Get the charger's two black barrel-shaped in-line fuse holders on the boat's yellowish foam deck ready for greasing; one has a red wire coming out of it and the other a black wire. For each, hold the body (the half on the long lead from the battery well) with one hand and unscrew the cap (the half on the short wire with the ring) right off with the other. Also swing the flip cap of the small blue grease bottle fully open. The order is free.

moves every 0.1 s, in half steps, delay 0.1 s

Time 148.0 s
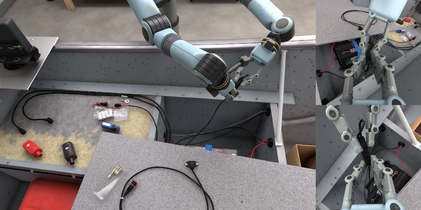C556 R545667368541588523551499414008e482633422 L553661375434546441425464556013e567623484

L499498504572452565500
L499498504572452565500
L497498505572452565500
L499498504574452566500
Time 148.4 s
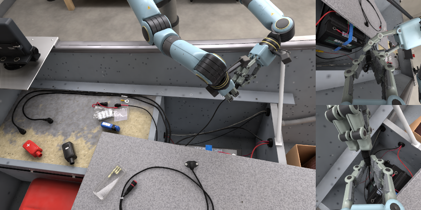C556 R545666368541588523551499414008e482633422 L553661375433545441445416497013e567624485

L499498504574452566500
L499498504573450564500
L499498504572450565500
L499498504568454562500
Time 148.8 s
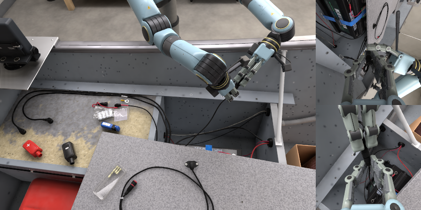C556 R545666368541588524551499414008e482633422 L553661376434545440500420440013e567625485

L501498504547470542500
hold
hold
hold
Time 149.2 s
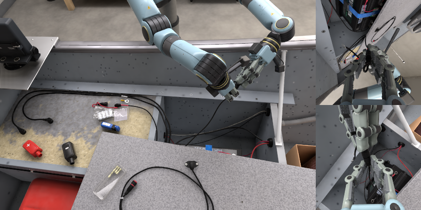C556 R545667368541588523551499414008e482633422 L553661376433545441522436426013e567624485

L501498502500500500500
hold
hold
hold
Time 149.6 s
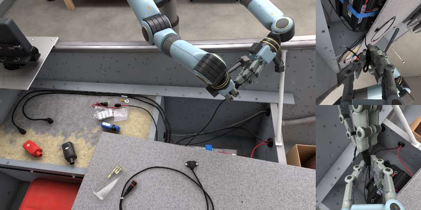C556 R545667368541588523551499414008e482633422 L553661376433545441522436427013e567624485

hold
L501498502500500500514
hold
hold
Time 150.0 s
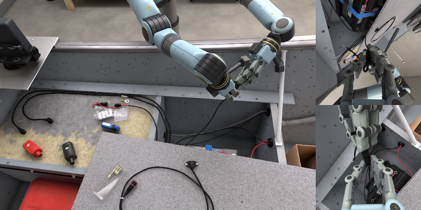C556 R545666367541588523551499414008e482633422 L553661376433545440522436427022e567625485

hold
L499498503487510487500
L499498503460530462500
L499498503437544443500
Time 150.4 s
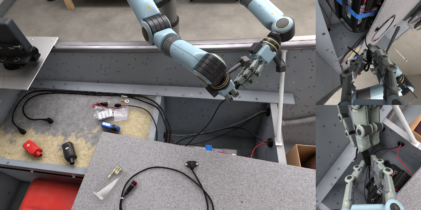C556 R545666367541588523550499414008e482633422 L553661376433545441507425434027e567624485

L501498502429548437500
L499500503428550435500
L498498501428550435500
L498500501428548435500
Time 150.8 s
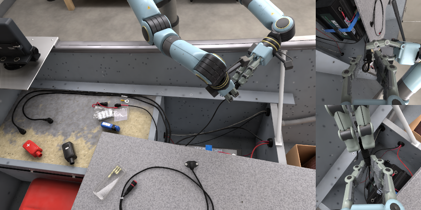C556 R545666367541588523551499414008e482633422 L553661376433545441451413489027e567624485

L500500500429548437500
L500500500429550437500
L500498500428550435500
L498498501428548435500
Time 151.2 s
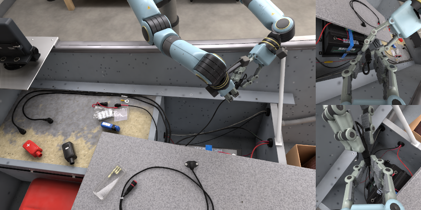C556 R545666367541588523551499414008e482633422 L553661376433545441426455550027e567623484

L499500503428548435500
L498498501428550435500
L500500500431550436500
L500498500429550437500
